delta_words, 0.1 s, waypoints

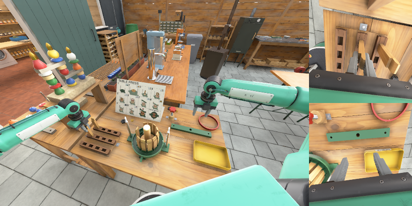R 279 473 422, 0 100 0, 98 0 -18, 60. L -446 583 391, 0 100 1, 28 -1 96, 13. Base. Camera 695, 0 67 74, 100 0 0

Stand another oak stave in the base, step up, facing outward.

R right 0 tipaway 0 L right 3 up 27 near 1 cw 1 close 7 B500499500
